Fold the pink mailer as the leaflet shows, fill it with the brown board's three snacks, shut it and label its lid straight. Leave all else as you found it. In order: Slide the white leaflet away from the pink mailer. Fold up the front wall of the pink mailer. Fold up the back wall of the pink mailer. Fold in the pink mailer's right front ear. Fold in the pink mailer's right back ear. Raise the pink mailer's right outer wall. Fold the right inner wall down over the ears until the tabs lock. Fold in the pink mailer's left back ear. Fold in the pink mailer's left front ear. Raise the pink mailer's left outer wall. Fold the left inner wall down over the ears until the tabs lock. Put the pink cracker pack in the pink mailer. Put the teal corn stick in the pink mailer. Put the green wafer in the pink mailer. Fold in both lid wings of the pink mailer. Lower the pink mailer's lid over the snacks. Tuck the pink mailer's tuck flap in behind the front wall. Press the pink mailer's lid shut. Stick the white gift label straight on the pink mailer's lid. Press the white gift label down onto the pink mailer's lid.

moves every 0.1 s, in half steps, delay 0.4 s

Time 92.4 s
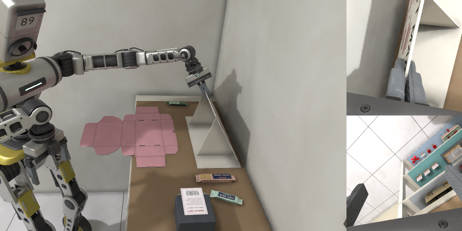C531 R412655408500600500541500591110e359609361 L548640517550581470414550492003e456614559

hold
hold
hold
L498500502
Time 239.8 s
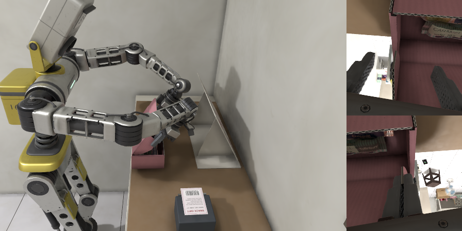C531 R488670467440580493522508403002e473618418 L484670515440580496495491400080e461606558

L529504516507490490500
L518502537503496486500
L504496564501498484500
L493492586
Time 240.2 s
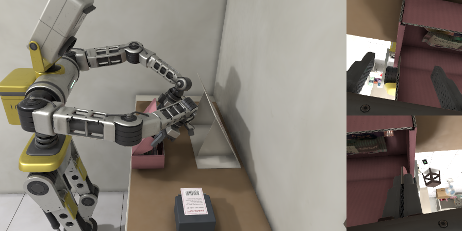C531 R488670467440580493522508403002e473618418 L488670518445583495505498400080e461605559

L485486593498504496500
L471476587497514488500
L460466570493524478500
L453456549490534471500
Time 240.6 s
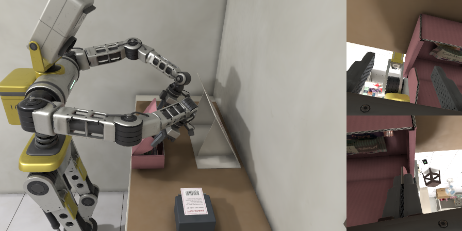C531 R488670467440580493522508403002e473618418 L491670528453588495509499400080e459603565

L451450525490540467500
L452446497492544465500e429464552
L454446471494544466500
L459454450498544466500
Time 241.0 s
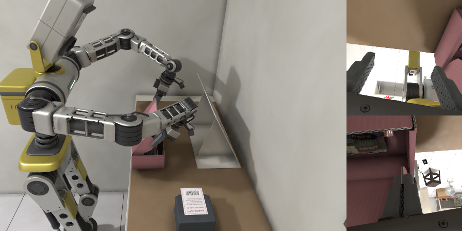C531 R488670467440580493522508403002e473618418 L484664545464593497495494400080e448597583

L465460438502544466500
L472468428504544466500
L478474423506546468500
L482480419510544468500
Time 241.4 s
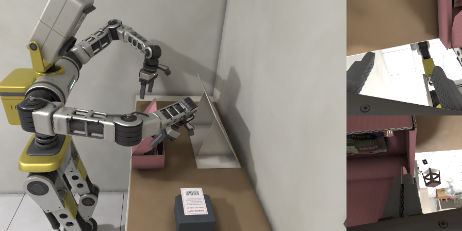C531 R488670467440580493522508403002e473618418 L474652543489599499462495408080e432590595

L485486417512544467500e527454445
L487494415514544467500e534452430
L489502415516542469500e539454414
L493510415520540469500
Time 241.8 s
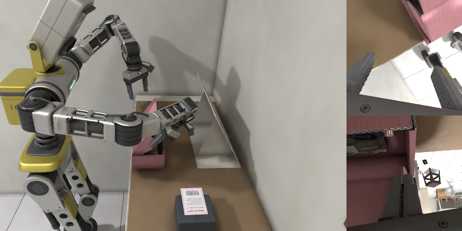C531 R488670467440580493522508403002e473618418 L468645527516599502433512427080e431584593

L497518418524540467500
L500526420526538467500
L502538422524534471500
L502552428521526477500
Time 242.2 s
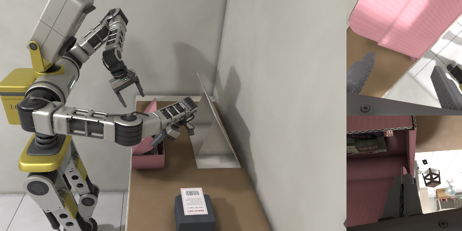C531 R489670467440580493522508403002e473618418 L465645509541591504420538454080e438573578

L507558442515518485500
L524548471506508492500e515524443
L534534496
L532524504
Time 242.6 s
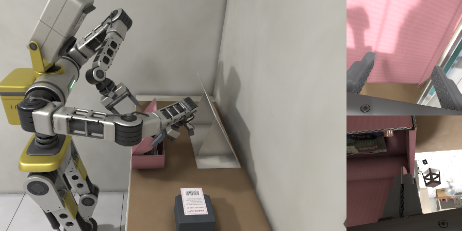C531 R489670467440580493522508403002e473618418 L465652491562578506423562485080e447569549

L526518503
L516512501
L508506500
hold
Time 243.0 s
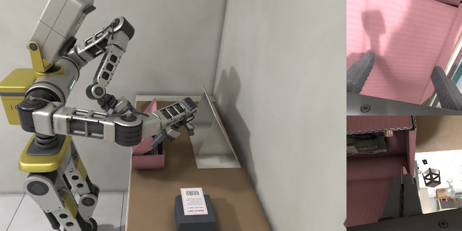C531 R489670467440580493522508403002e473618418 L470661486567574507426567492080e451573534

L502502500
hold
hold
R500500500500500500534
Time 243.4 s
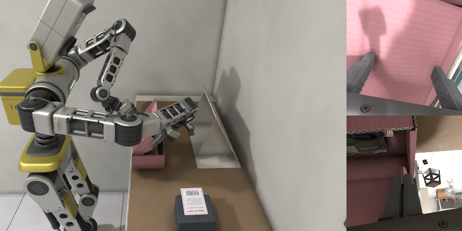C531 R489670467440580493522508403002e473618418 L473663486567574507426567492080e452576535

hold
hold
hold
R506500498498502498500
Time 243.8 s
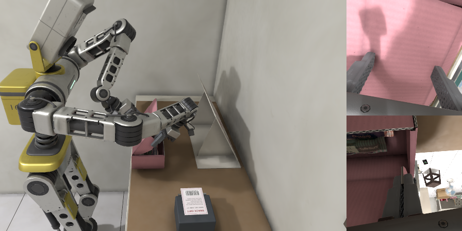C531 R489670467440580494522508403004e473618418 L473663486567574507426567492080e452576535

R520502497494512492500 L504500500500504502500
R532502498491520487500 L504498500
R536502498493518488500 L502498500500502500500
R533502492497510488500
R524500473499504486500
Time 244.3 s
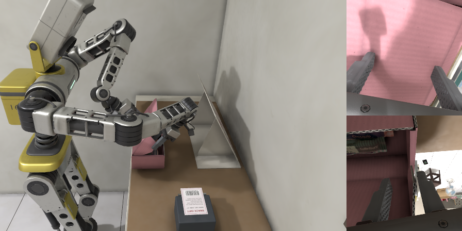C531 R489670467441580493521508403036e473618418 L473663486567574507426567492080e452576535

R515496451501500484500
R508492432e486486435
R504492430502508498500e483490439 L502504500
R502494458506530502500e483496447 L502516500
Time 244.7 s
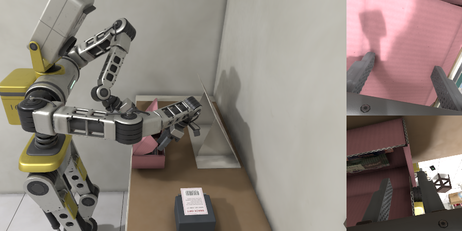C531 R496670466448585496510501400036e473617419 L474663486567574505426567494080e452575536

R501498488508552504500 L500528500
R502496500510560509500 L500536500
R502496502511560511500 L500542500
R502496504511560515500 L500544500
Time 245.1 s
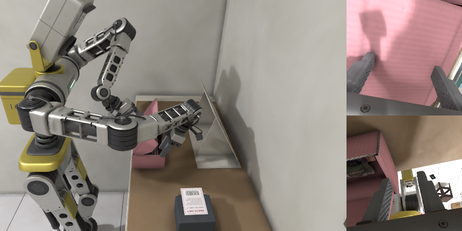C531 R498669453454589498507502400036e470614406 L474663486567574505426567494081e452575536

R504494504511560519500e476510459 L500542500
R504492502513558523500 L500538500
R504492502513556525500 L498530500
R506494502514554529500 L502528502
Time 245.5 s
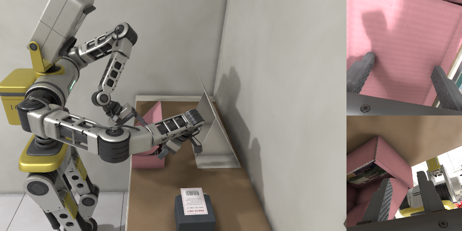C531 R498668452454586524466508406036e466617396 L474669486568574505427568494081e455580533

R506490502514552531500
R504488502514550533500e474514468
R504488502516548537500e474512470
R506488502518546539500e473514472
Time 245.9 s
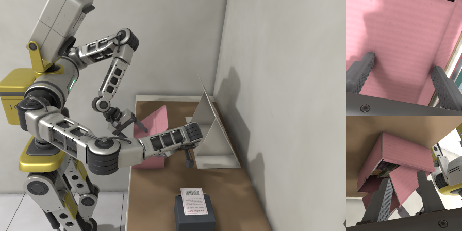C531 R499666453458575551428506431036e461620387 L473676486567574505427568494081e457585530

R506488502518544541500e471528474
R506486504520540543500e469540478
R504486506522538545500e471546482
R506486506523536547500e469550486
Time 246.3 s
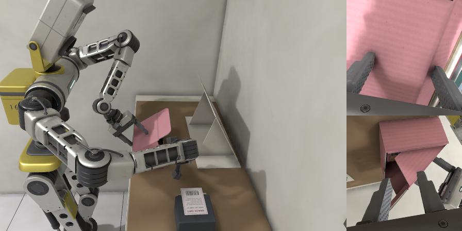C531 R500664453466558574407491464036e455623380 L474677486567574505427568494081e457585530

R506486508525532549500e468554492
R504488508525528549500e470554496
R503490510527524550500e468552498
R503488514529522550500e470556504
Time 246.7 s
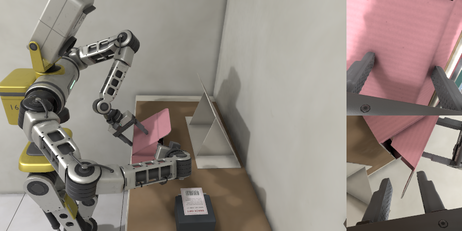C531 R501661454477536590408463491036e449631376 L474677486567574505427568494081e457585530

R503490522526518543500e473556511
R498494542515508523500e487550521
R495498560504502506500e500544530
R494500564e504540534
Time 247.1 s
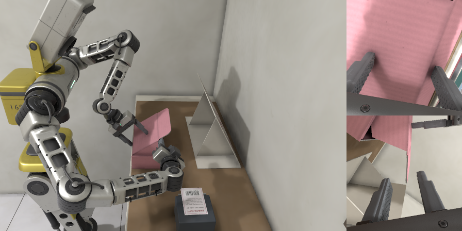C531 R502658456489510599427432499036e442642374 L474677486567574505427568494081e457585530

R497502556e504536534
R498502538e503524526
R499500522e501514514
hold
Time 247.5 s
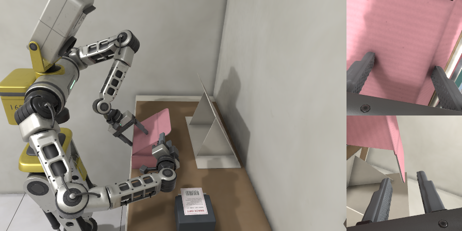C531 R501656464496497600442419495036e439653379 L474677486567574505427568494081e457585530

hold
hold
R502502500500500500495
R504502500500500502500 L504502502
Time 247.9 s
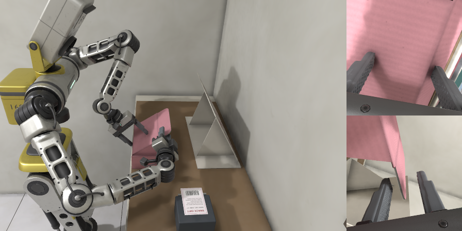C531 R501656473496497600441419495036e439659384 L474677486567574505427568494081e457585530

R504502500500500502495 L504502502500502502500
hold
R502500500500500500495
hold
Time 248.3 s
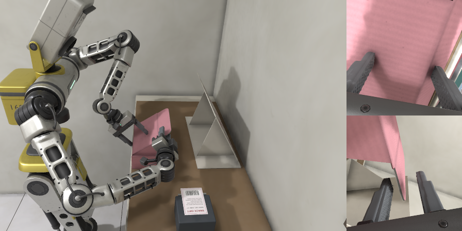C531 R501657473496497600441419495031e439659384 L474677486567574505427568494081e457585530

R500500500500500500495
R500502500
R502504500500500508495 L504504500
R506508500499500520500
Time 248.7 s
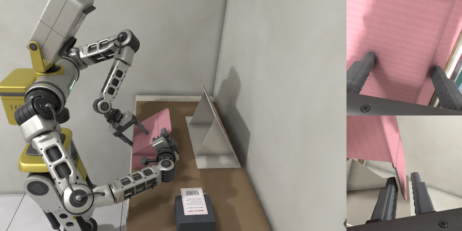C531 R501657473496497600442419495021e440659385 L474677486567574505426567494081e457585531

R508512500496500536497 L502506500
R510518501495500552500e502504506
R508522500494502564497
R506524500494502570500 L502504500
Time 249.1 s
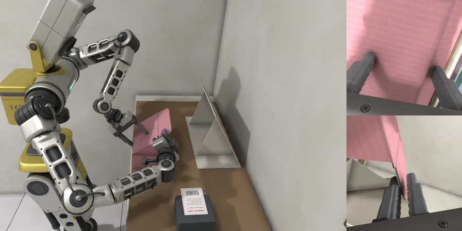C531 R501657473496497600444417496011e440659385 L474677486567574505426567494081e457585530

R502522502494500572500e502502504
R500522502494498574500 L502504500
R496520502494500572500 L502506500
R492518500494500572504e496500498
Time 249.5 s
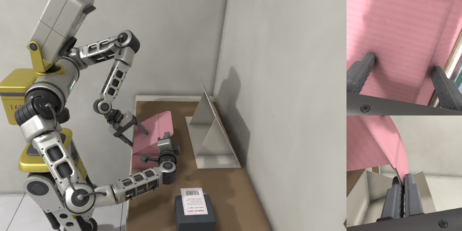C531 R503661474498499600477403499004e440659386 L474678486567574505426567494080e457586530

R490516499494500570500e496500498 L502506500
R488514501496500566500e496500496 L502508500
R488510501497500560500e496502498
R488508501495498552500e496500496 L502508500
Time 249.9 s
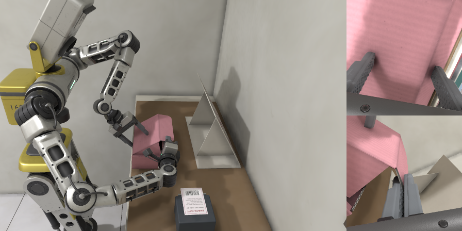C531 R504665474498502600529404502003e441659386 L474678486567574505426567494081e457586530

R490504501498498538500
R494500502499500520500
R500494502502500492500
R506490502504498468500 L502506500
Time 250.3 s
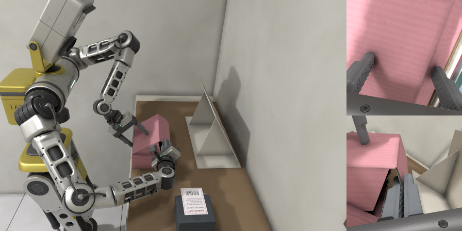C531 R502669473497504600570429505003e440659385 L474678486568573505427568494081e457586530

R510484503505498448500 L502504500e498496498
R512480503506500434500 L502502500
R510478503508500428500 L502502500
R508480502508500432500 L502502500
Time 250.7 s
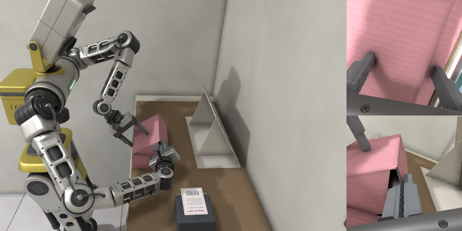C531 R501670473496505600579439506003e439659385 L474678486568573505427568494082e457586530

R506484502505500446500 L502500500
R504488502504500460500e502502504
R502494500503500478500
hold
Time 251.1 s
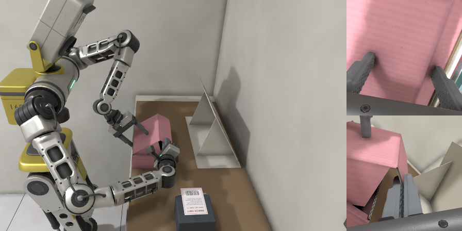C531 R503666473497503600544410504002e439662388 L474678486568573505427568494081e457585529

hold
R500500500500500500524
hold
hold
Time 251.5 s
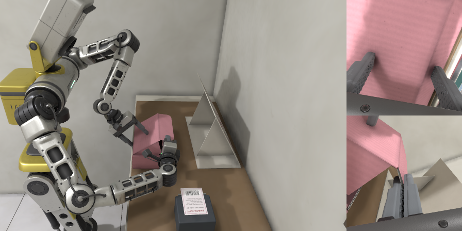C531 R504664474498501600514401501002e439663389 L474678486567574505426567494080e457585530

hold
R502502498
R501498486
R502496472
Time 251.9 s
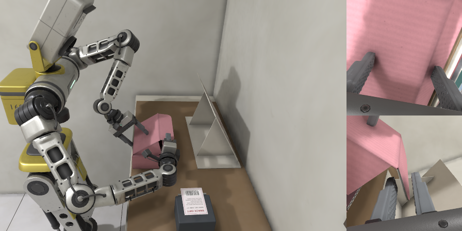C531 R504664474497501600513401501026e439663389 L474678486567574505426567494081e457585530

R503498452500500504500
R505500440499500512500
R505500446498500532500
R508496464493500554500
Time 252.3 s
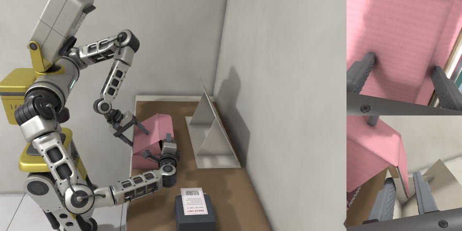C531 R504663472498501600514401501026e439663388 L474678486567574505426567494080e457585530

R522470493482496565500
R537446518476492565500
R527460520482494541500
R510488507
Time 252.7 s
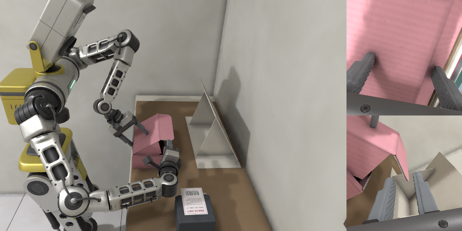C531 R504663460497502600531405502026e437660384 L474678486567574505426567494081e457585530

R502500500
hold
R500500506500500502500
R500500532492498508500 L502500502
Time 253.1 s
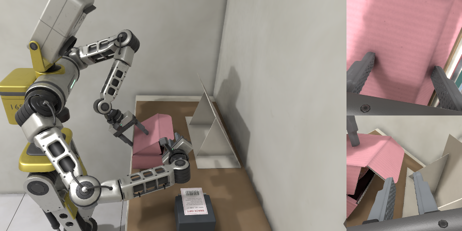C531 R510655462491513599563424516026e446651384 L474678486567574505426567494081e457585530

R501502560483496511500e531484522
R498504576483494513500e536482530
R496508572485494513500
R497516552487494511500 L502500500
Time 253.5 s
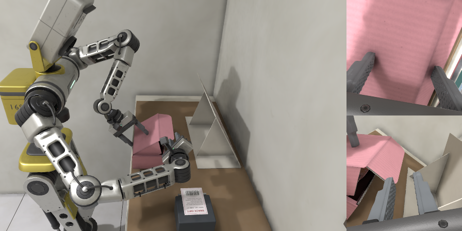C531 R510655463491514599564425516026e447651385 L474678486567574505426567494080e457585530

R496522528489496511500
R493528510493498516500
R492530502497500518500
R488532501499500524500
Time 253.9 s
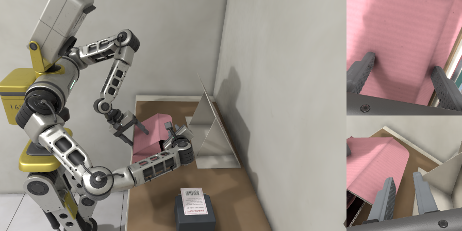C531 R509657479484524596570434528026e454648391 L474677486567574505426567495080e457585530

R484532501498498530500
R480530501496498534500
R476530499496500536500
R474528499498500540500
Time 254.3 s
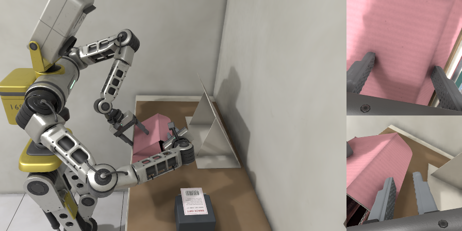C531 R508662481480526595577444531026e456649394 L474677486567574505426567494080e457585530

R474526499498498540500
R482518501499498524500
R490510501
R494506502498498502500
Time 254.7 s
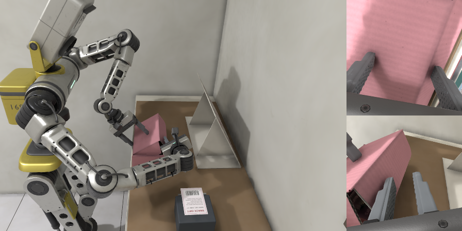C531 R505668481474522594588466532025e455651396 L474677486567574505426567494080e457585530

R494504502
hold
hold
R496506504
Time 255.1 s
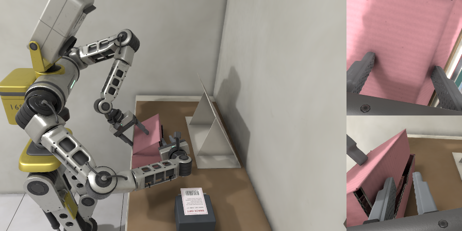C531 R502671480471518594592480532025e454653396 L474677486566575505426567495081e457585530

R496510504498498498500
R496510506496498502500
R498510504494498506500 L502502500
R498510504494500506500 L502506500
R500512504494500506500 L502510500
R502514504492500504500 L502510500
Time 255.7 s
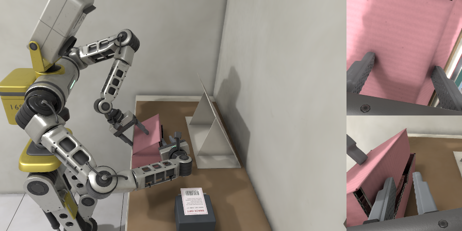C531 R503671481471519594592480533025e455653397 L474677486566575505426567495081e457585530

R504516504492500502500 L502510502
R506514504 L502512502
R506512504496500500500 L504512502e508522504
R504510502 L504512500e511526511
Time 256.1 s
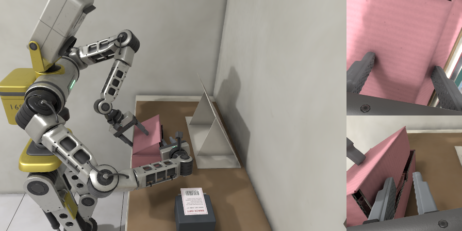C531 R503673481470521593593486533026e455652398 L474678486566575505426567495081e457585530

R504506502 L504510502e510524509
Le506516504
R502500500 L504508502
hold
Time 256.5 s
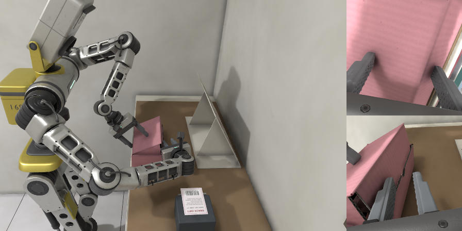C531 R504675481470525592593488534026e457652400 L474680486567574504426567495081e458588530

hold
hold
hold
hold
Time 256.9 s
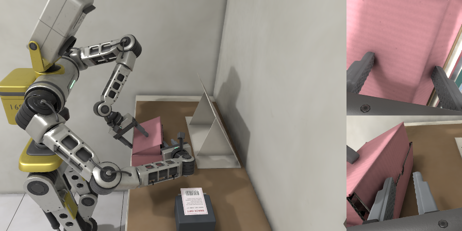C531 R505676482470525592593488534026e457652400 L474681486567574504426567495082e459590531

R502502500
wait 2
R510498497 L504512502
R519496491 L504518502
R525490483 L504524502
R526484473 L504528502
R522478457 L504528502
R517476445e503478480 L504528500e508532502
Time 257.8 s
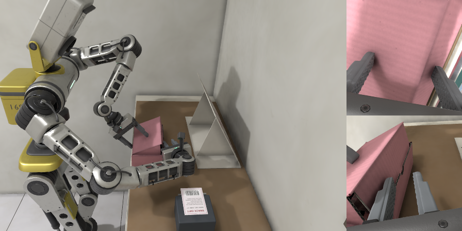C531 R505676481470525592593488534026e457652401 L474681486567574504426567495082e459591531

R507472440e498478468 L504526500e509538511
R499474446e490484463 L504524502e510534509
R496484466 L504518502e506522506
R499494490 L504514502
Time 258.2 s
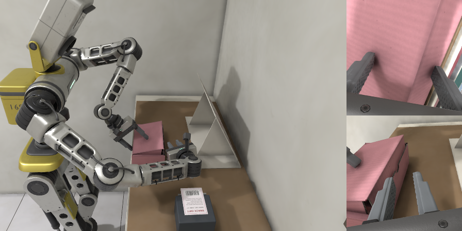C531 R510672475470525592593488534026e459649401 L474684486567574505426567495081e460593530

L504510502500498500497
L504508502500498502509
L502496502
L498480502
